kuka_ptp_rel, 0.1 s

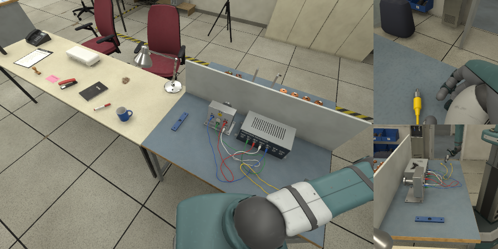R joints 73 79 103 -41 54, 241 -474 33, 53 -8 -84, -40 -90 -17, 17, tips 17 25 106, 17 69 107, 6 44 74. Torso joints 867. Base. Camera 13 172 1010, 59 -1 -81, -1 -100 0

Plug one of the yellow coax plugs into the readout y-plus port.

PTP_REL {A1 -0.35, A2 1.20, A3 -1.65, A4 0.41, A5 -0.26}
GRIP(16.9)
